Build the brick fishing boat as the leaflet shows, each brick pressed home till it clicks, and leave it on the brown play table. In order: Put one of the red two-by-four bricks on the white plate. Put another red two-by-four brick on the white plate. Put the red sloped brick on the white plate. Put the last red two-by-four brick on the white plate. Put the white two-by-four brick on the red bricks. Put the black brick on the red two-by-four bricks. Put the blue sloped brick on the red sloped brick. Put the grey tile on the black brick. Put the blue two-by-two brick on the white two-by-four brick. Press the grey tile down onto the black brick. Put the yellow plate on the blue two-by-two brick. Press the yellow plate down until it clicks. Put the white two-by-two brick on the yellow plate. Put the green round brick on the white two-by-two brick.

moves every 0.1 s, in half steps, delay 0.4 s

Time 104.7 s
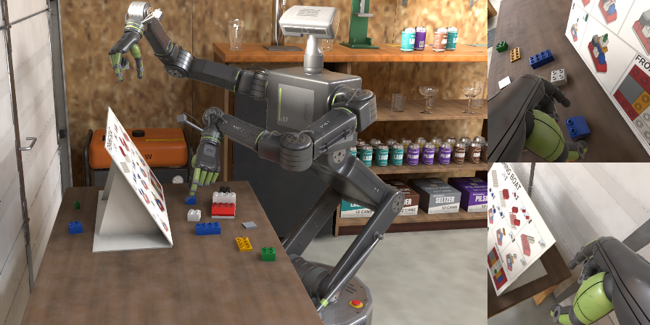C518 R412581700519597485437500422037t515511624i515583625m507543574r490540566l479539560e441581782 L464656651467594494483500598032t515486624i515421625m506457575r490460566l479461559e537619636

Lt500497500i500505500
Lt500496500i500505500
Li500505500
Lt500496500i500505500
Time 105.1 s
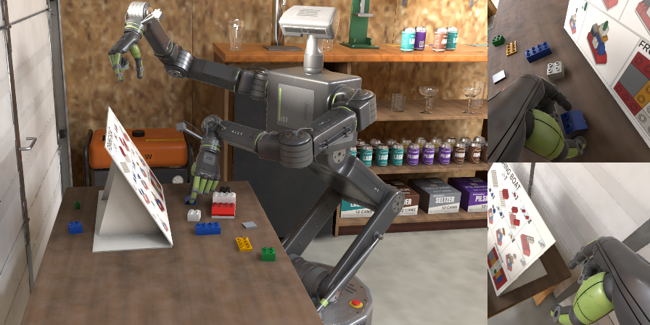C518 R412581700519597485437500422037t515511624i515583625m507543574r490540566l479539560e441581782 L464660651467594494482500598024t515481624i515427625m506457575r490460566l479461559e537617635

Lt500496500i500505500
Li500505500
Li500504499
Lt500492498i501509497m500500497r500500498l500500499
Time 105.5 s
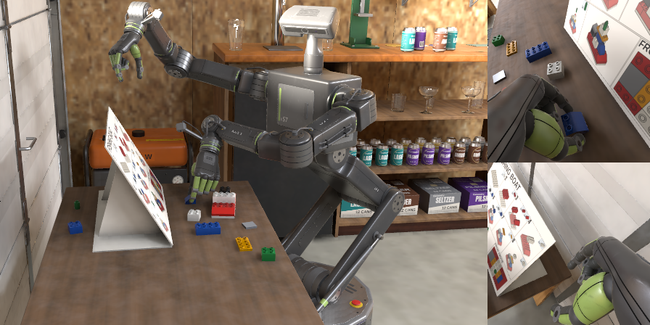C518 R412581700519597485437500422037t515511624i515583625m507543574r490540566l479539560e441581782 L464660651467594494482500598018t515478624i516432626m506457575r490460566l479461559e537617635

Lt501487497i502513496r500500497l500500497
Lt501486496i502513496m500500497
L502494499t501485496i502513496m500500497r500500497
L502474499t501485497m500500497r500500497l501499498e497480497
L503450501t501486497i501514496m500500497l501499498e492452495
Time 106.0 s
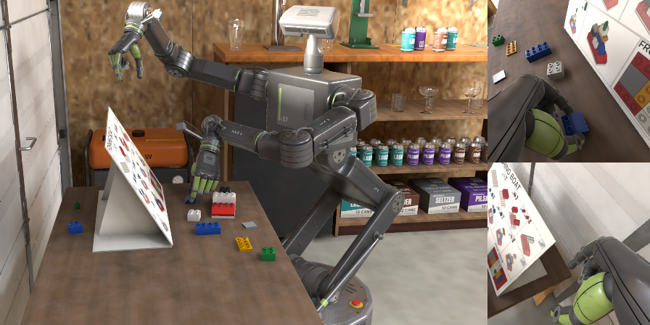C518 R412581700519597485437500422037t515511624i515583625m507543574r490540566l479539560e441581782 L464660651467594494482500598016t515477624i516435625m506457572r490460564l479460558e537617635

L503430501m500500497r500500497l500499498e493428492
L502422499e495416493
L502430499500498500500m500500497r500499497l500500498e495424498
L504448499e500442500
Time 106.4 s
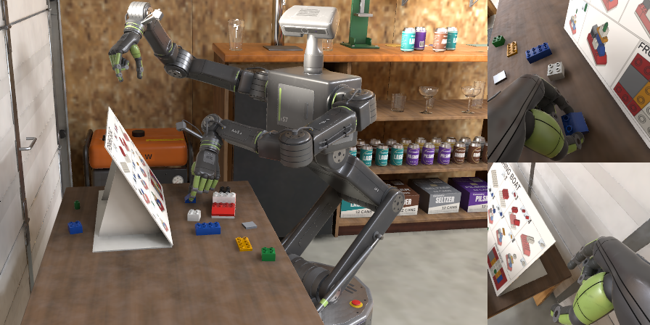C518 R412581700519597485437500422037t515511624i515583625m507543574r490540566l479539560e441581782 L463655651467594494482500598015t515476624i516435625m507456569r490460561l479460555e537612635

L504472499m500500497r500499498l500499498e502468499
hold
hold
Lm500499499r500499499l500500499
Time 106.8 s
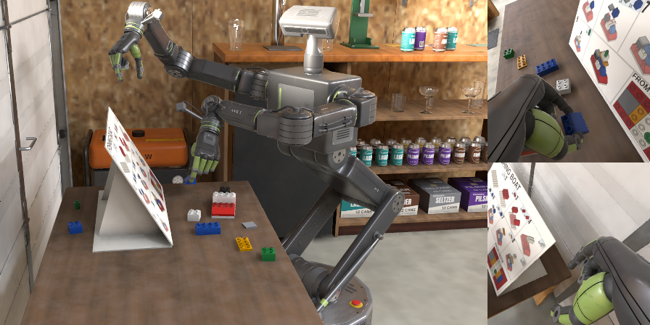C518 R412581700519597485437500422037t515511624i515583625m507543574r490540566l479539560e441581782 L463642651467594494482500598015t515476624i515435625m507456566r490459558l479459553e536597634

hold
B500497505
B499491512
L501498502 B499484522
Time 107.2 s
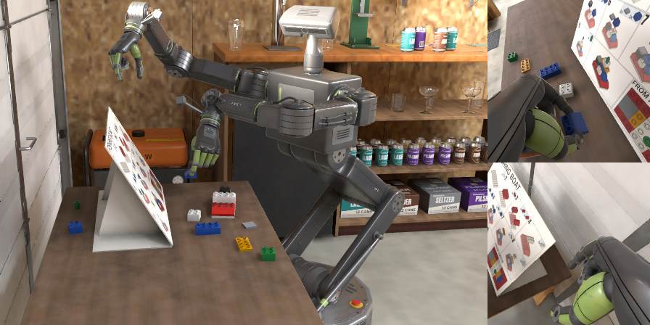C518 R412581700519597485437500422037t515511624i515583625m507543574r490540566l479539560e441581782 L464640651467594494482500598016t515476624i515435625m507456563r490458557l478458552e536595634

B499478531
B499472539
B499466546
B499461554
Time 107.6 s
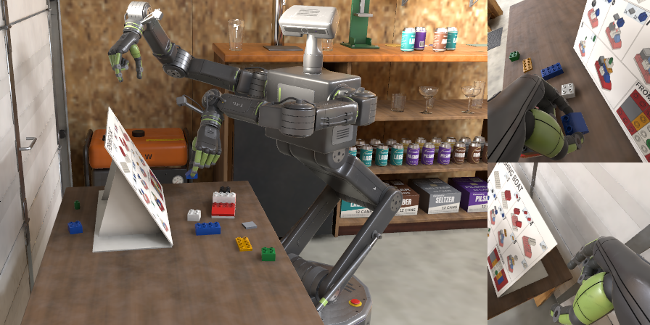C518 R412581697520597486440500420037t515511624i515583625m507543574r490540566l479539560e438581780 L465640650467594493478500598016t515476624i515435625m507455563r490458556l478459551e538595636

B499456561
B499452567
B499449572
B499446576
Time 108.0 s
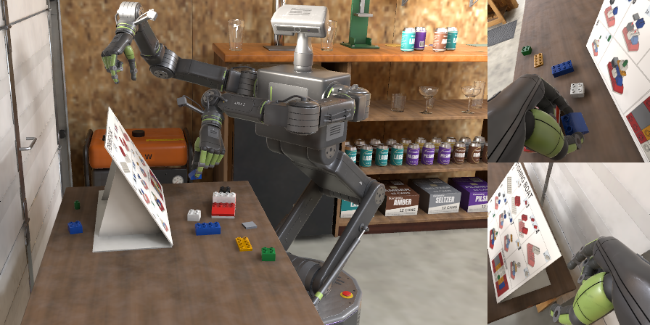C518 R409581688521597488451500413037t515511624i515583625m507543574r490540566l479539560e424581774 L468640648468594488465500594016t515476624i515435625m507455563r490458556l478459551e542595644

B500443578
B500442581
B500441582
B500441582
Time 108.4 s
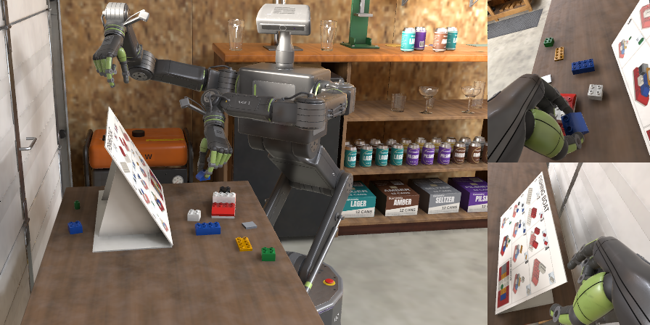C518 R409581673524597493471500404037t515511624i515583625m507543574r490540566l479539560e405581760 L475640647471594482446500584016t515476624i515435625m507455563r490458556l478459551e548595658

B500442581
B500443580
B500444578
B499447574
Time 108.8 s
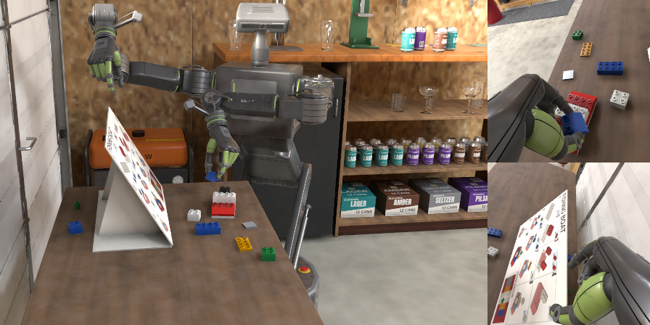C518 R412581656525597499495500400037t515511624i515583625m507543574r490540566l479539560e387581739 L482640646477594476427500569016t515476624i515435625m507455563r490458556l478459551e551596675

B499451569
Lt500486497r499499499 B499455563
B499459557
B499464550
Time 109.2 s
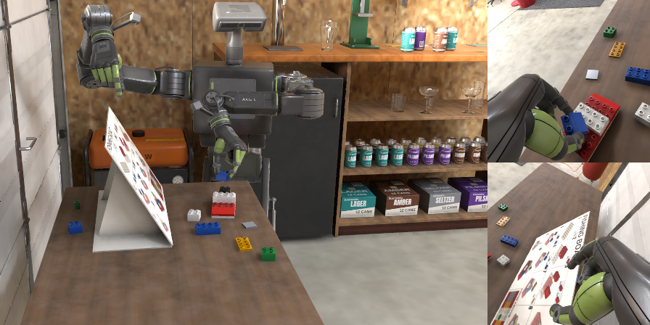C518 R418581641524597505518500402037t515511624i515583625m507543574r490540566l479539560e376581716 L489640648483594471413500550016t515476624i515435625m507455563r490458556l478459551e549596692

B499470542
B499476534
B499482526
B499488517
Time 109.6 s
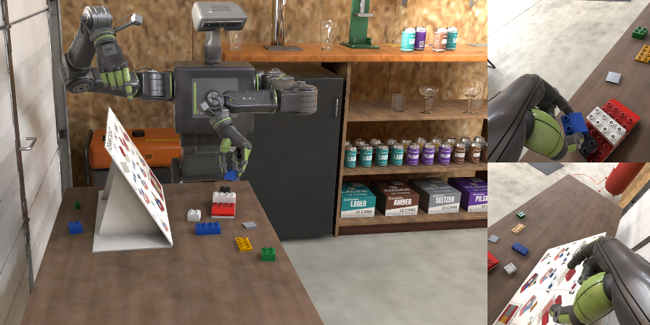C518 R426581631523597509535500406037t515511624i515583625m507543574r490540566l479539560e371581697 L494640650488594468406500534016t515476624i515435625m507455563r490457556l478458551e546596704

B500494507
hold
hold
hold
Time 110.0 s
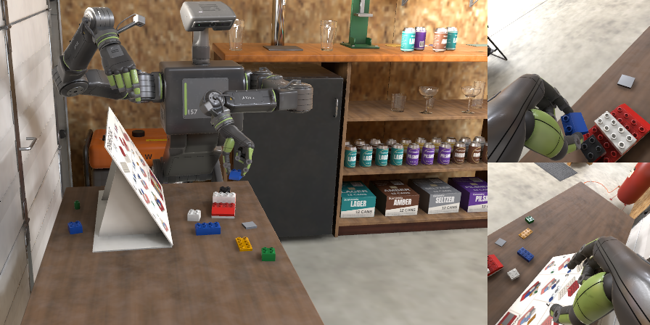C518 R430581626522597511543500410037t515511624i515583625m507543574r490540566l479539560e369581688 L497640651491594467403500526016t515476624i515435625m507455563r490457556l478458551e544595709

hold
hold
R484514497500504500500 L493500481500494500500e476488492
R468528493500508500500 L485504459500486500500e450480484
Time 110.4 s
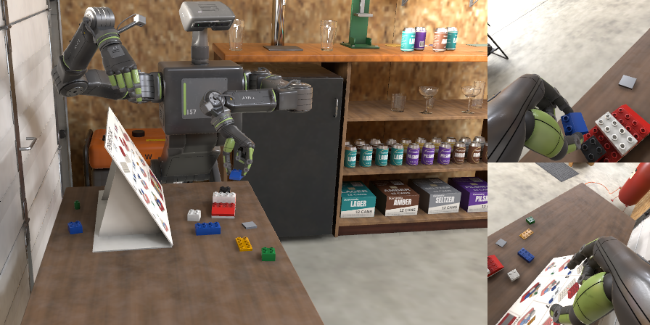C518 R430581626522597511543500410037t515511624i515583625m507543574r490540566l479539560e369581688 L497640651491594467403500526016t515476624i515435625m507455563r490457556l478458551e543595709

R441528484500514500500 L475506437500478500500e419492477
R421516476500516500500 L470508424500474500500
R412512469500516500500 L470514426500476500500
R413514462500514500500 L477522438498478501500
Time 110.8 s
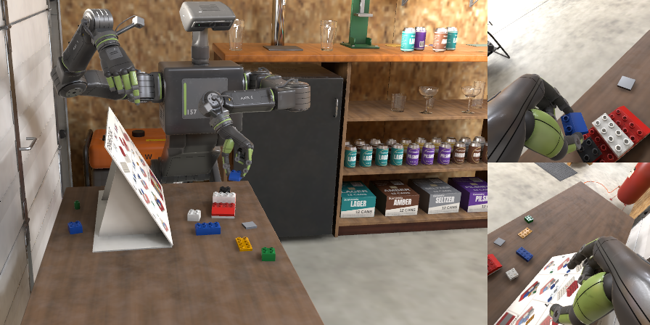C518 R425585625522597510539500408037t515511624i515583625m507543574r490540566l479539560e366583689 L495641645493594467402500519016t514476624i515435625m507455563r490457556l478458551e538593708

R427532457498512501500 L488528462498482501500
R441556456498508501500 L498534488498490501500
R458576456501506502500 L502524499498496501500
R471584457
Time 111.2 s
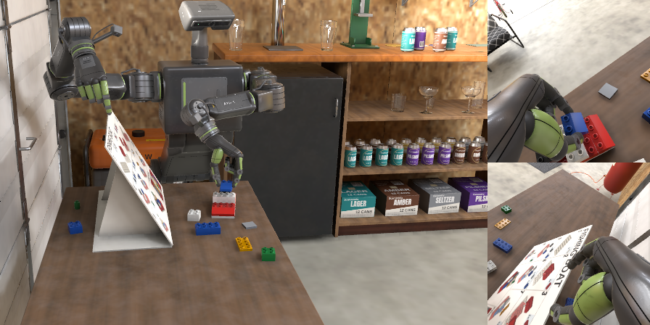C518 R408589618524597508530500404037t515511624i515583625m507543574r490540566l479539560e361585692 L489644631499595467400500503016t514476624i515435625m507455563r490457556l478458551e516596704

R481590460498500501500
R484592463498496501500
R488594466498492501500
R492596467500490500500e514530486
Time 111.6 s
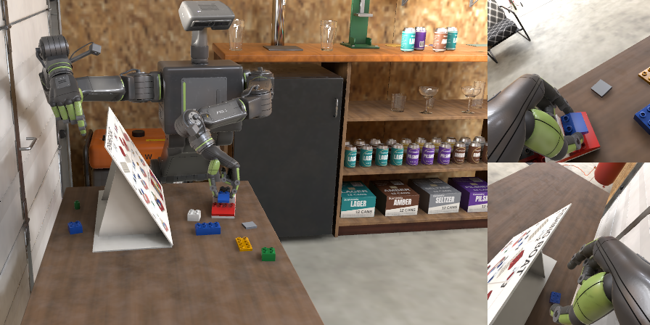C518 R397606606524597507525501403037t515511624i515583625m507543574r490540566l479539560e360591692 L489650629500594467400499498016t514476624i515435625m507455563r490457556l478458551e511600704

R492596473500488500500
R495596481498486501500
R498592488498484501500
R500584496498484501500
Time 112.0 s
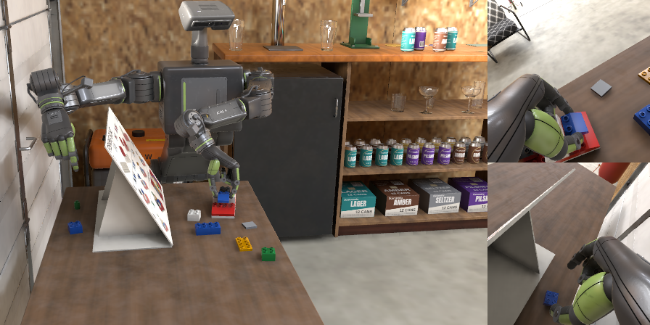C518 R395625600523597508530501405037t515511624i515583625m507543574r490540566l479539560e362599690 L488649629500594467400499498016t514476624i515435625m507455563r490457556l478458551e511600704

R502564499500490500500
R503546501500494500500
R501522504
R501506504
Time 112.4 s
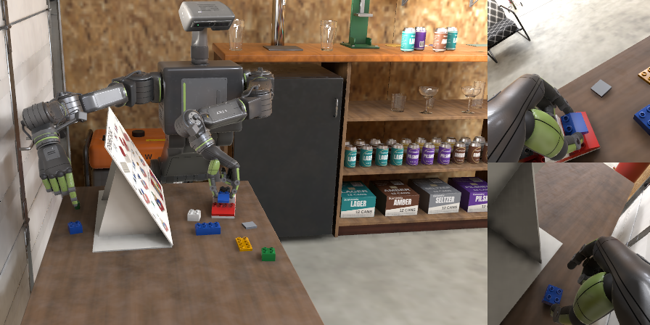C518 R394646596522597510541500409037t515511624i515583625m507543574r490540566l479539560e366606687 L489649629500594467400499498016t514476624i515435625m507455563r490457556l478458551e511600704

hold
hold
hold
hold
